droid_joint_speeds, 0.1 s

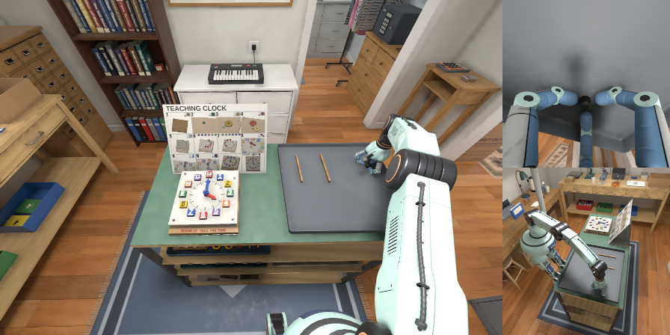R joints 27 72 35 3 62 -30, 640 -331 8, 9 -5 -99, 99 5 9, 29, tips 0 -23 132, 20 11 133, -19 11 133. Torso joints 304. Base. Head 0 50. Camera 47 210 702, 64 0 -77, 0 -100 0

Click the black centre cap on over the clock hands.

[0.00, 0.00, 0.00, 0.00, 0.00, 0.00, 0.87, 0.000, 0.000, 0.000, 0.000, 0.000, 0.000, 0.000, 0.000, 0.000, 0.000, 0.000, 0.000, 0.00, 0.00, 0.00]
